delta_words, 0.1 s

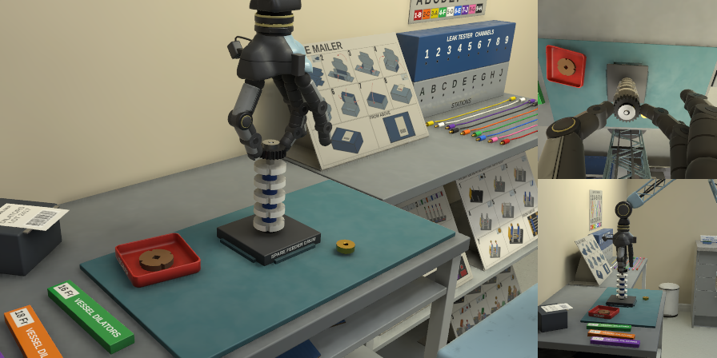R 10 313 922, 0 100 0, 76 0 65, 42, tips 0 -35 176, 30 95 176, 0 31 178, -30 95 176. Camera 505, 1 38 92, 100 -2 0

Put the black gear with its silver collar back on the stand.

R left 1 down 12 tipaway 0 close 15t500514496i500500500m500479493r500500500
